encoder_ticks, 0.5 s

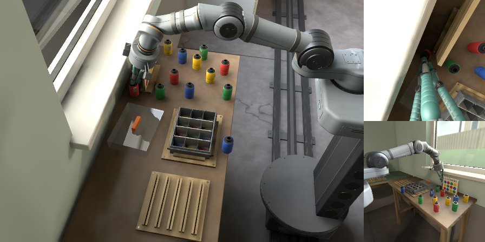R joints -7 2 66 44 -28 61 17, 818 19 99, 32 -14 -94, -40 -92 0, 10. Torso joints 740. Base. Camera 473 953 1046, 11 -63 -77, -98 -18 1
1970,2073,2800,2546,1725,2745,2244,10,740,0,0,2048

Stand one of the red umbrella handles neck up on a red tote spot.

1957,2094,2777,2621,1724,2672,2319,48,740,0,0,2048
